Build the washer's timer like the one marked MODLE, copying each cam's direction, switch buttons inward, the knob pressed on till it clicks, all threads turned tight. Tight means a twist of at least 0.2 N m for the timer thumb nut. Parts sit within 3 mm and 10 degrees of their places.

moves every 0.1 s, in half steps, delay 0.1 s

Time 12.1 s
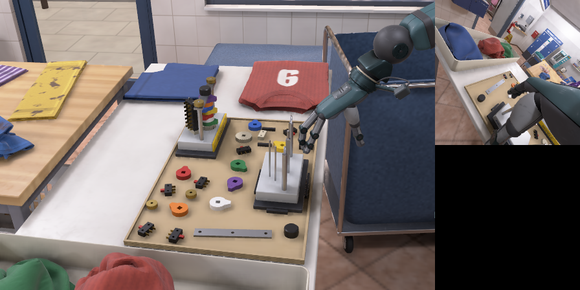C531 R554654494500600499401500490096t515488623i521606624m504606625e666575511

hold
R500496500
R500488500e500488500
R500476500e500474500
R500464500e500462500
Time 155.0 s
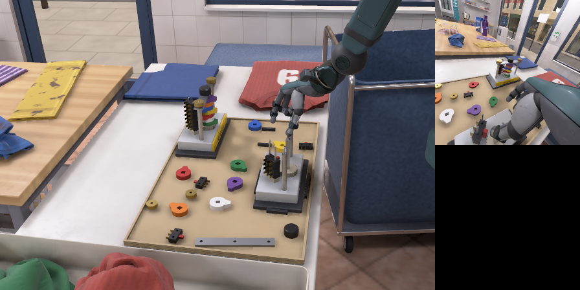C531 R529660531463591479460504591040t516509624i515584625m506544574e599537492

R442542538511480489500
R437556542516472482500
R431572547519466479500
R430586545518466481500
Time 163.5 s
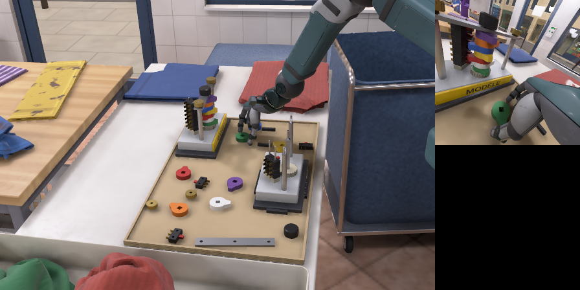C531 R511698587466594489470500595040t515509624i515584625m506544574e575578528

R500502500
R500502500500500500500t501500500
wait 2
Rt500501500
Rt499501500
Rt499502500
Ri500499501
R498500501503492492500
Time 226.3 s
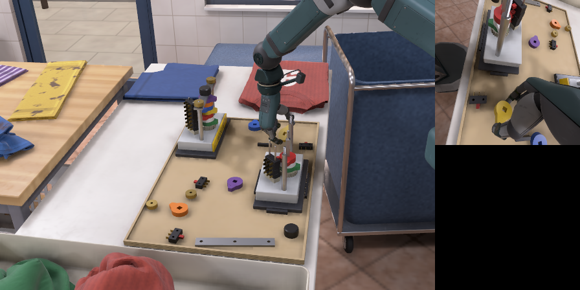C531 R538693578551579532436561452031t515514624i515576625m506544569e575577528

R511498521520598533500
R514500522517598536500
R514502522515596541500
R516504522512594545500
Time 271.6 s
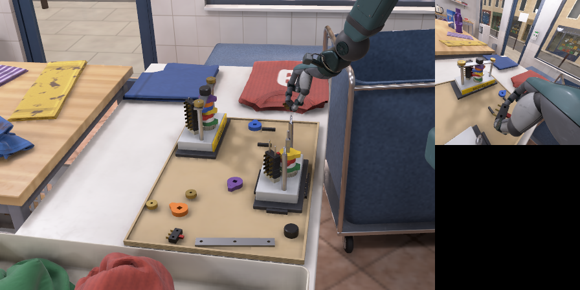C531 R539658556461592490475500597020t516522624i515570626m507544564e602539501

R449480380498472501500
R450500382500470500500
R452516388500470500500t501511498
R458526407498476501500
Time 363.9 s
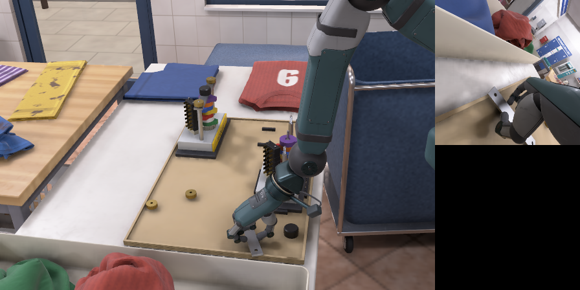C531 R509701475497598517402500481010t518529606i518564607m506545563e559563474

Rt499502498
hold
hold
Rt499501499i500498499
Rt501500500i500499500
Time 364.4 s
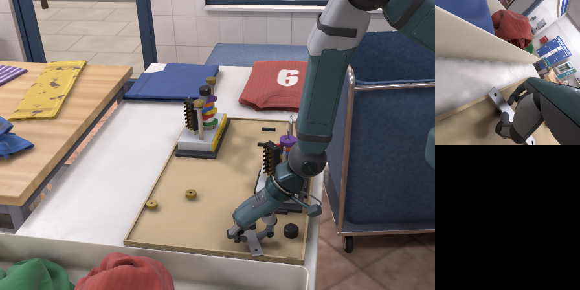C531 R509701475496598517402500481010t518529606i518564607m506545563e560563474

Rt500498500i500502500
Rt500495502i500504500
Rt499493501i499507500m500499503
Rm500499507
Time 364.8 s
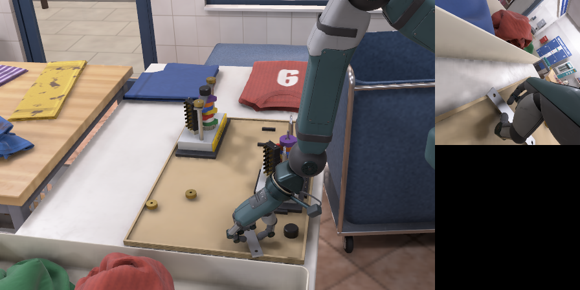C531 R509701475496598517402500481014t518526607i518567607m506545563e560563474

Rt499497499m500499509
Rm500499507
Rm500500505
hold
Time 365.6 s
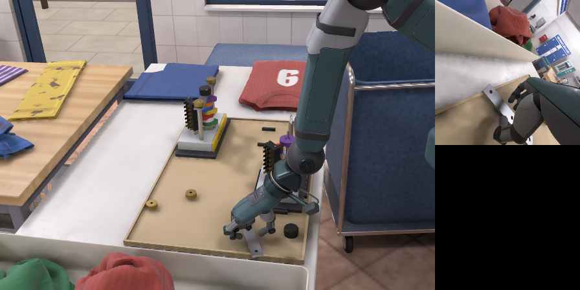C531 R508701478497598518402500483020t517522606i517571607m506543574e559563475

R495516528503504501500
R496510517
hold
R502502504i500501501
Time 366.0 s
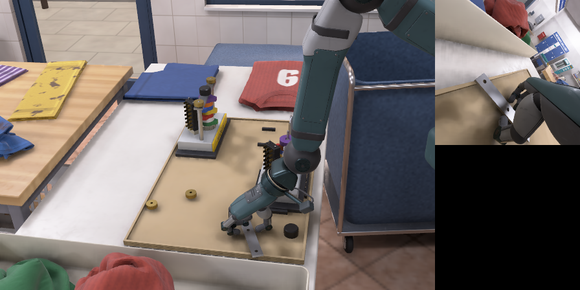C531 R507703483497598519401500485020t517522606i517571607m506543574e558565479

hold
R501502502
Ri499501502
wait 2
Rt500505500i500496501
hold
Ri501495500
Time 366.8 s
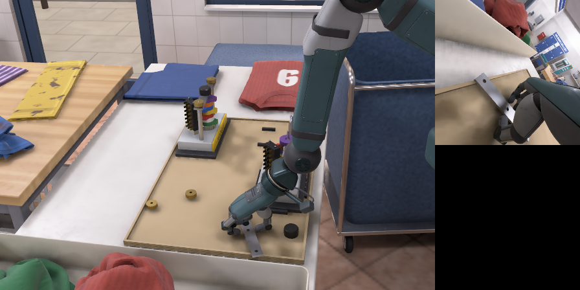C531 R507703483497598519401500485017t517524606i517570607m506543574e558565479

Ri501495500
Rt501502500i501495500
Rt500497500i500495500
Ri500496501
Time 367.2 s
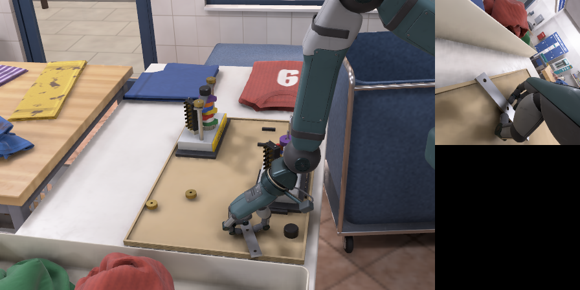C531 R507703484497598519401500485012t517528606i518565607m506543574e558565479

Rt500500499i500499500
Rt501506498i501496498m500500498
Rt501511497i501492496m500500497
Rt501511497i502491496m500500497
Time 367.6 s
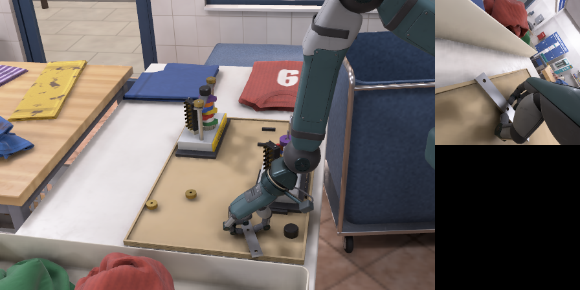C531 R507703484497598519401500485011t517528606i518563607m506543573e558565479

Ri502491497m500500497
R500498500t501509497m500500497
R500490500i501490497m500500497
R500482500t501507497i501492497m500500497
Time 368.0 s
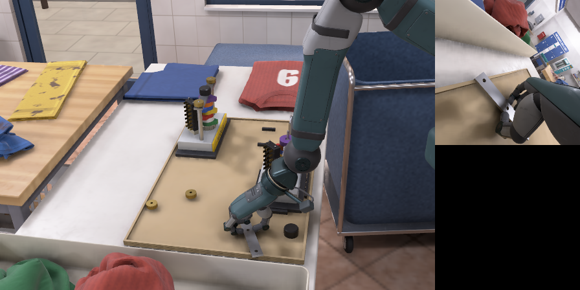C531 R507703484497598519401500485008t517530606i519563607m506543569e558565479

R500474500t500504498i500495498m500500497
R501462502t500503498i501496498m500500497
R502444504m500500497
R507426510500502500500
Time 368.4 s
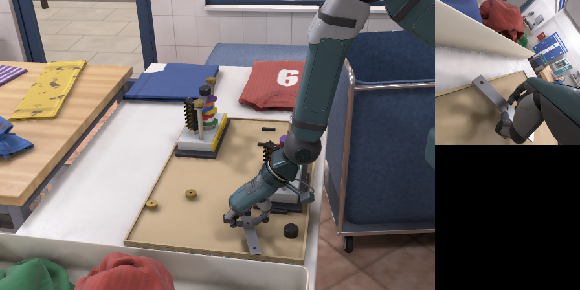C531 R507696484497598520401500485009t518530606i518564608m506543566e561561479

R513412521502504499500i501494498m500501498
R520408531502506499500t500504498i501493497
R527410543503508501500t500505498i501492497
R532418556503510501500t500506497i501491496m500501499
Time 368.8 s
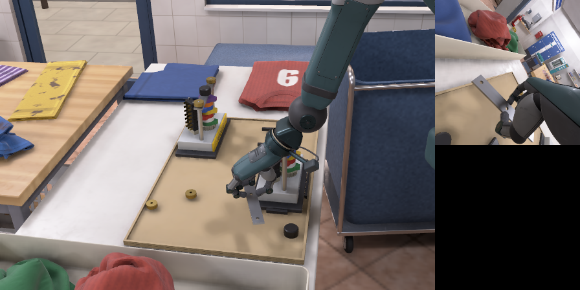C531 R510678488497598520401500488009t518530606i518564608m506544563e575548479

R539428566504514498500t500508496
R545440575502516499500t500509495i502490495
R550450581502520499500
R552462587504522498500t500509496
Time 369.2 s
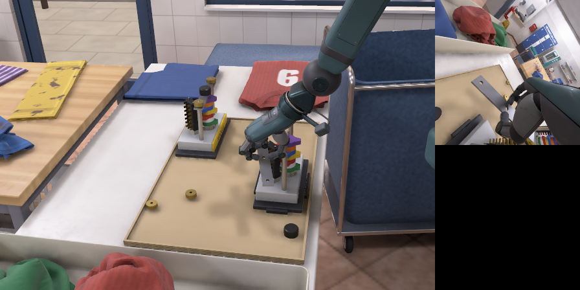C531 R519664502499597522400500499009t518530606i518563607m506545563e591538481

R554472592504522498500
R551484589504522498500
R547492580502522499500
R538500564502518499500
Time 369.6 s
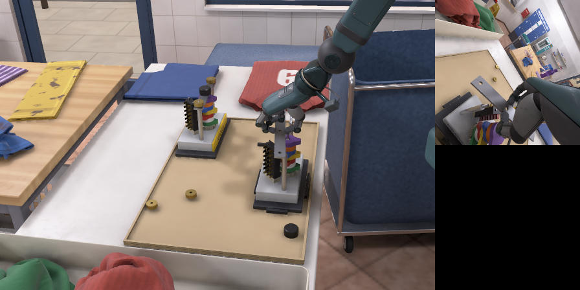C531 R529658519503597524401500514009t518530607i518563607m506545563e601534484

R527506547502512499500
R517508530502506499500
R509504516502504499500t500506497i501494498
R506502508t500503498i501496499
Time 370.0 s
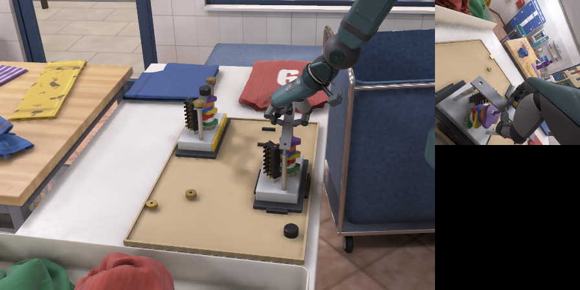C531 R534659527505597524402500522009t518530607i518563607m506545563e603534486

hold
hold
hold
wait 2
R498502501496502495500
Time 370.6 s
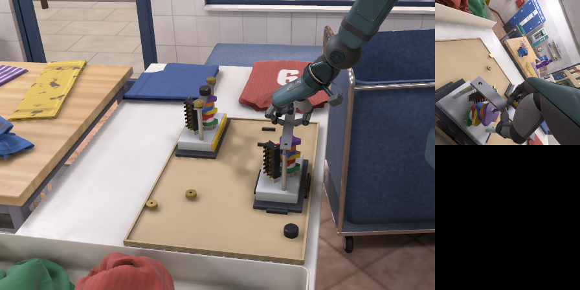C531 R535659528506597524403500523009t518530607i518564608m506545563e603534487

R496502502492504491500
R494502502491504489500
R496502502492502491500
hold
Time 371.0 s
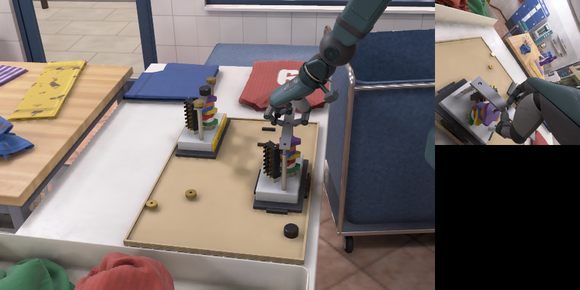C531 R534660528511597519403506524009t518530607i518564608m506545563e602535487

R500500500
R498500501500500500500
hold
hold
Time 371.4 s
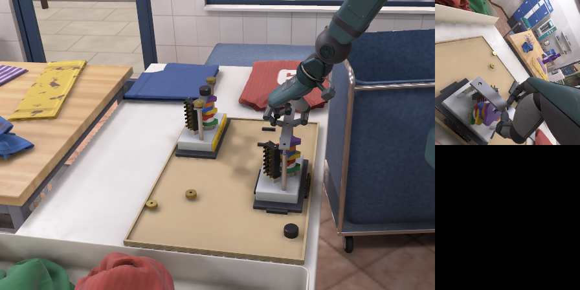C531 R534660528514598517403509524009t518530607i518564608m506545563e601535488

hold
R502498499
hold
hold
hold
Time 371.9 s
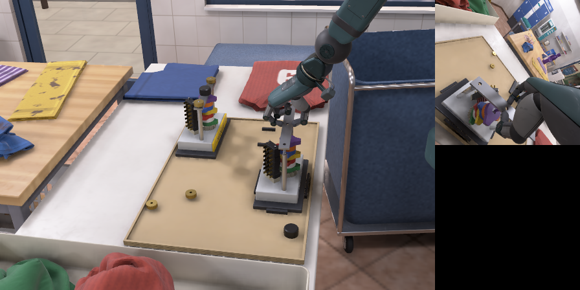C531 R534660528514598517403509525009t518530607i518564608m506545563e601535488

R500500500497502497500
R500502500
R500510500497502497500
R500516500
R500518500
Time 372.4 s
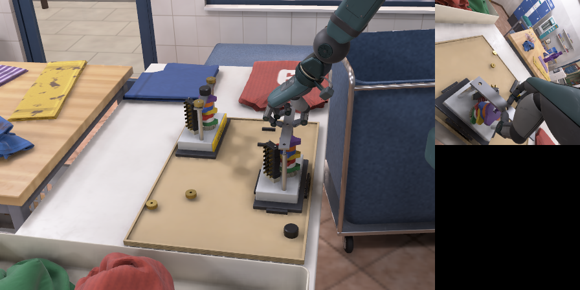C531 R534661528516598515404511525009t518530607i518564608m506545563e600536488

R500518500
R502518499
R502518499
R500518500
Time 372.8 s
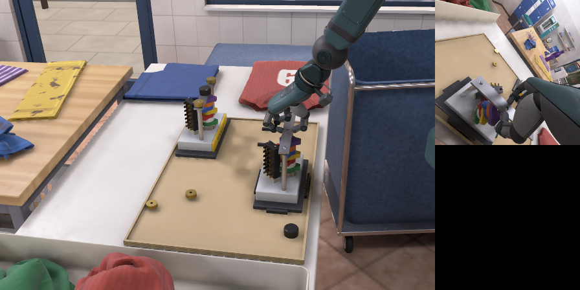C531 R535665528516598515404512526009t518530607i518564608m506545563e597537490

R500516500
R500510500
R500504500
R500502500
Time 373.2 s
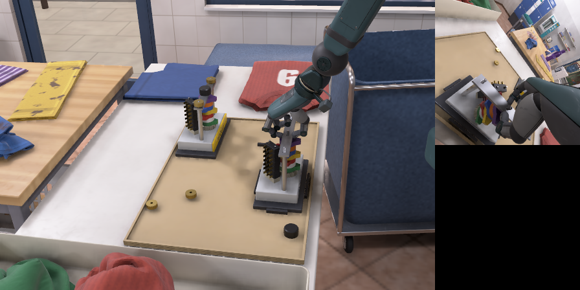C531 R535668528516598515404512526009t518530607i518564608m506545563e595538491

hold
hold
Rt500504497i500494497
Rt500505497i501493497
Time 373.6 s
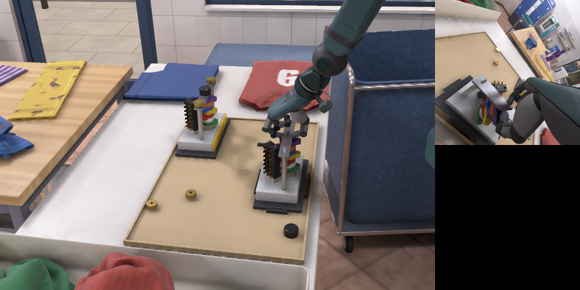C531 R534668527516598515404511526009t518530607i518563608m506545563e595538491

Rt500504498i501494498
Rt500503498i501495498
hold
R501498502
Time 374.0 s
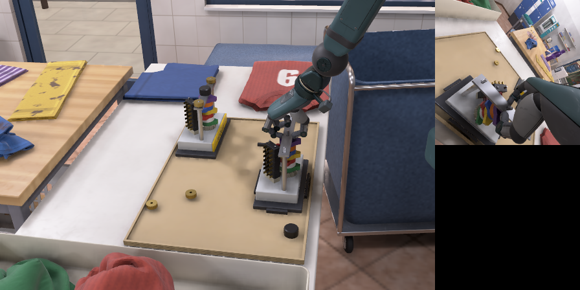C531 R534668527516598515404511526009t518530607i518563607m506545563e595538491

R501490502
R500478500
R500470500
R500470500
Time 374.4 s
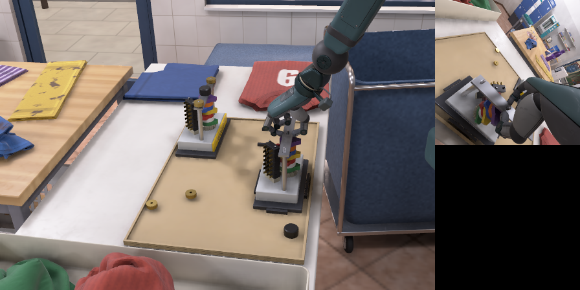C531 R534666528516598515404512526009t518530607i518563607m506545563e596537490

R501472502
R501476502
R501482502t499505497
R500492500t499504497
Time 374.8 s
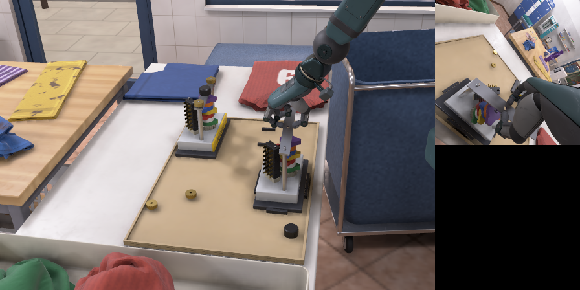C531 R535661527516598515404512526009t518530607i518563607m506545563e601535488

R498496501t499505497i501495499
Rt500506496i501494498
Rt500507496i501493498
Rt500508495i501492496
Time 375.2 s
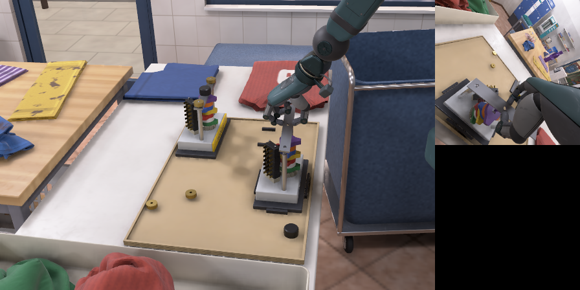C531 R534660527516598515404512526009t518530607i518563607m506545563e601535487

Rt500509495i501491496
hold
hold
R501502502499500498500
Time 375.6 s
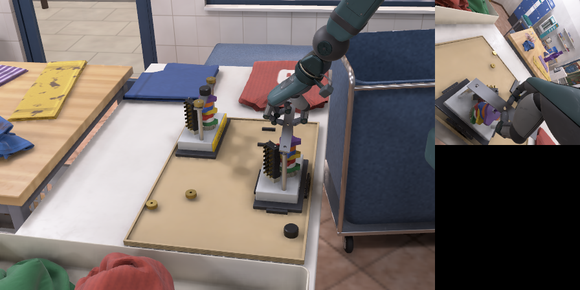C531 R534660527516598515404512526009t518530607i518562606m506545563e601535487

R501506502498500496500
R499506503496500495500
R498506501496502495500
R498506501496502495500
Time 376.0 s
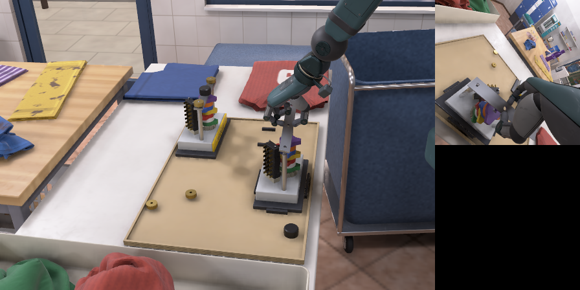C531 R535660528518597514404514525009t518530607i518562606m506545563e600535488

R501508502496502495500t500508494i501494498
R501508502498500494500t499505496i500497500
R500506500498500496500t499504496i500498500
R500502500
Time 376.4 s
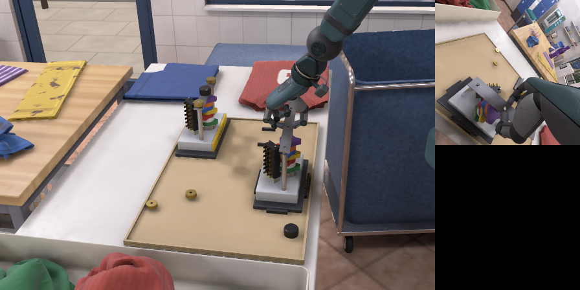C531 R535662528522597511405518526009t518530607i518562607m506545563e599536489

R500500500499502498500i501496499
Rt500502498
R500500500500500500500
hold
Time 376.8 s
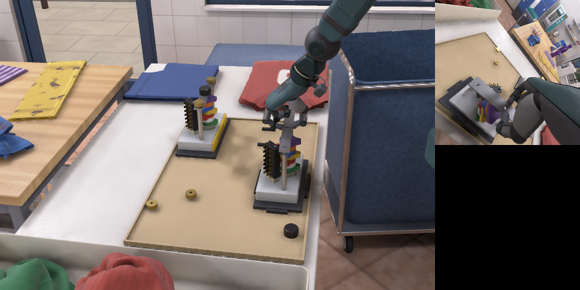C531 R535662528523597510406520526009t517531606i518564608m506545563e598537490

R500500500
hold
hold
hold
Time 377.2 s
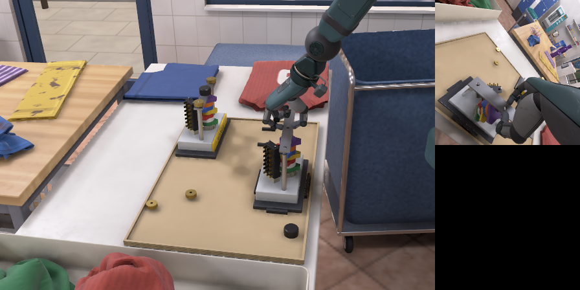C531 R535662528523597510405519526009t518530606i518564608m506545563e598537490

R502502499
R502506499
R500512500
R500514500
R500514500
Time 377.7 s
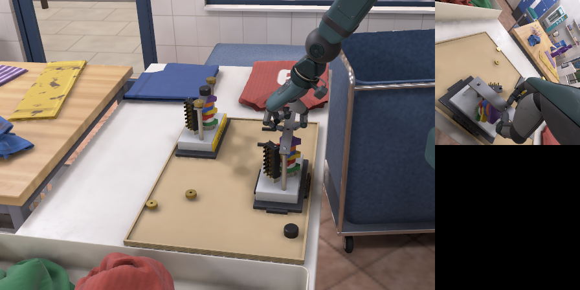C531 R535664528523597510405519526009t518530606i518564608m506545563e597537490

R500512500
R500512500
R500508500
R500504500
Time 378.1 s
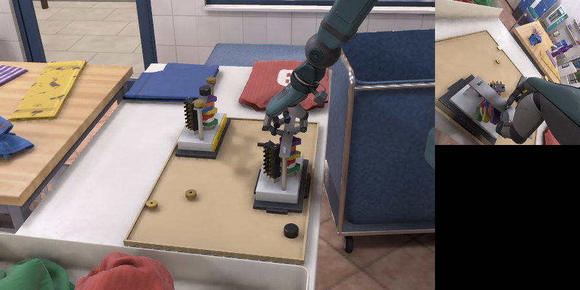C531 R535667528523597510405519526009t518530606i518564608m506545563e595538491

hold
hold
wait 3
Rt500501499i500498499
Rt499500500i500499500
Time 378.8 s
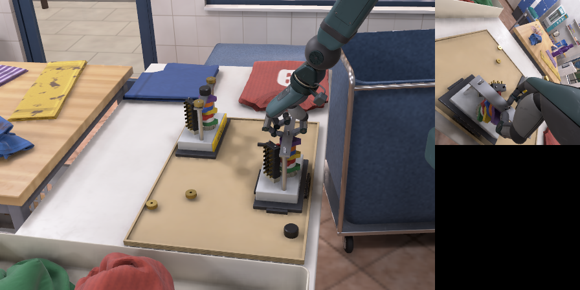C531 R535667528523597510405519526009t518530606i518564608m506545563e595538492

Rt500498500i500502500
Rt500495500i500504500
Rt499490500i499510499m500499503
Rt499492501i498510499m500499506
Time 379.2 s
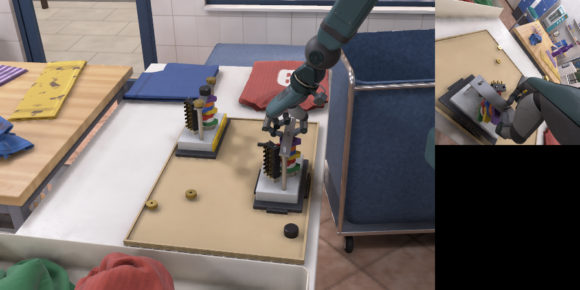C531 R535667528523597510405519526012t517528606i518566608m506545563e595538492

Rt499495500i499506500
Rm500500506
Ri500499500m500500506
hold
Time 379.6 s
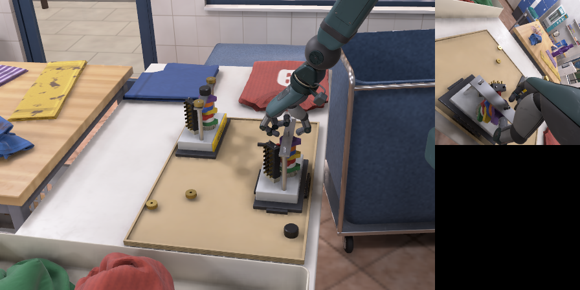C531 R535667528523597510405519526024t516520607i517574608m506544569e595538492

R498500501m500500503
Rm500500502
R497500499
hold
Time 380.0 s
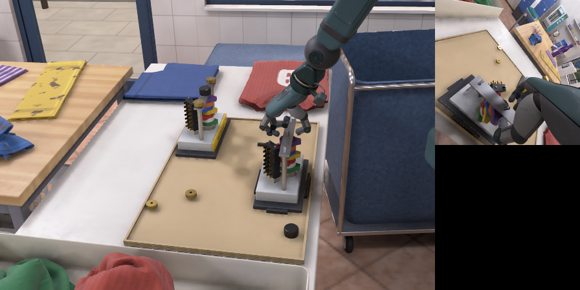C531 R535667528523597510405519526024t516520607i517574607m506544574e595538492

R500486500
R500464500
R500448500
R500442500
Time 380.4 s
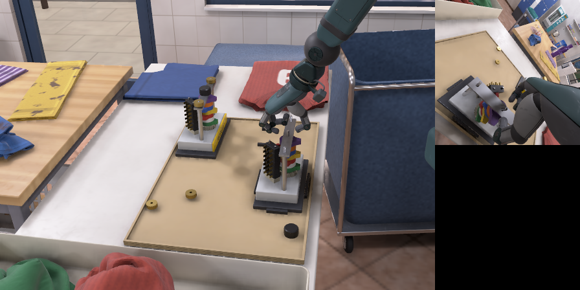C531 R534664528523597510405519526024t516520607i517573607m506544574e597537490

R500452500
hold
R500494500
hold
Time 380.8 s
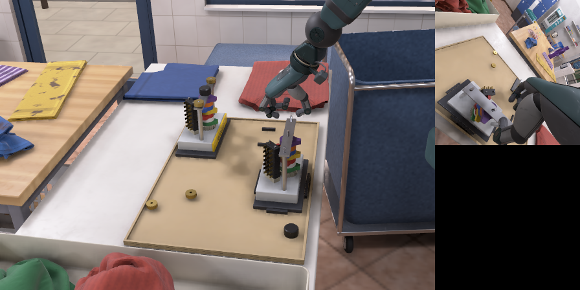C531 R534655528522597510405519526024t516520607i517573607m506544574e603534486

hold
Rt500500501i499501502
Rt501495508i498507510
Rt502485516i498519517
Rt500474516i499526514
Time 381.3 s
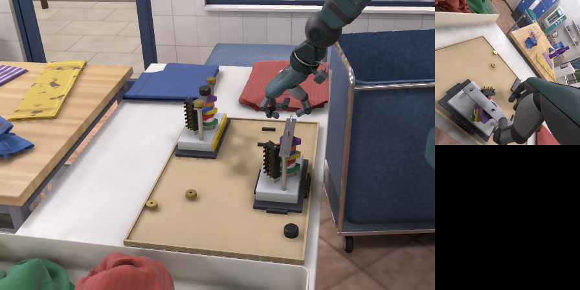C531 R534655528523597510405519526025t516519609i516576611m506544574e603534486

Rt499474509i501521507
hold
Rt498492499i501505499
Rt499496499
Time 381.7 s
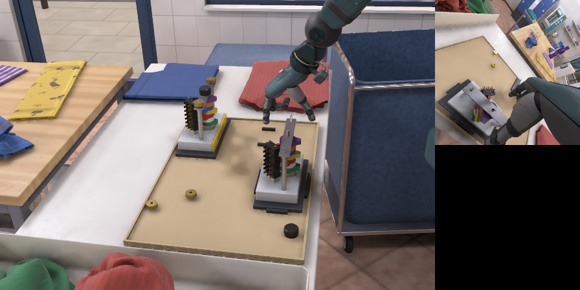C531 R534655528523597510405519526067t516492624i515603625m506544574e603534486

hold
hold
R499490477486516497500t500512501i500487501
R497480451472536495500
R493478431461560490500t500512501i500488500
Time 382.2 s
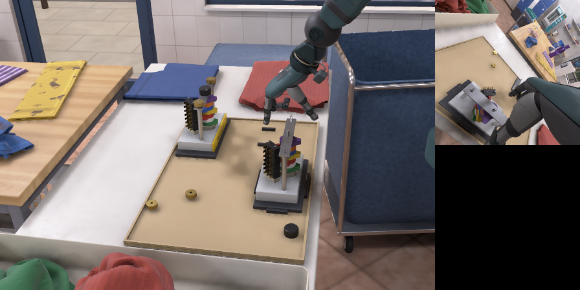C531 R534654526524597506407521529068t515490624i515601625m506544574e603534486

R494484424455580486500t500511500i500491499
R496494424456592479500t500512500i500489500
R497504425463596474500t500512500i500488500
R498514429470598471500t500512500i500495500
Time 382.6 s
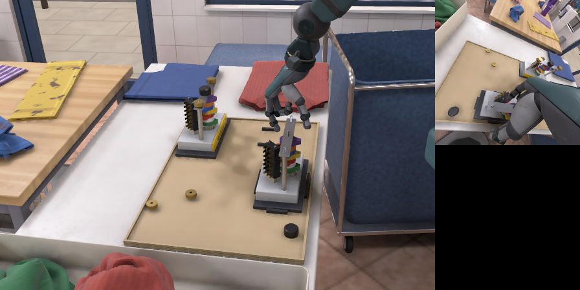C531 R534650510524590464435542563043t515506625i515585625m506544574e603534483

R500524433480600467500t500509500i500495500
R501534436488600462500t500501500
R501544441495600458500t500505499i500490499m500500498
R502552447506598458500t500500499i500498500m500499500
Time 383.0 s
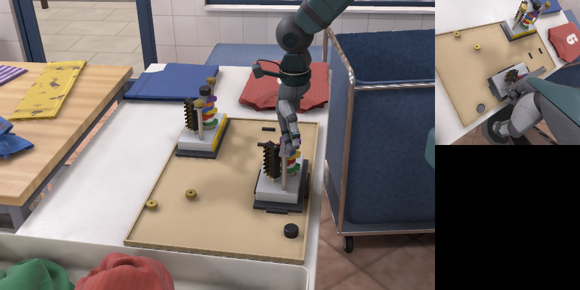C531 R533655494507578438501562578028t515517625i515577625m506544574e595537483

R502558454516596456500t500509499i500491499m500500498
R501566461526594454500t500501500i500503500m500500501
R499574468534590453500
R499582472542584456500t500497501
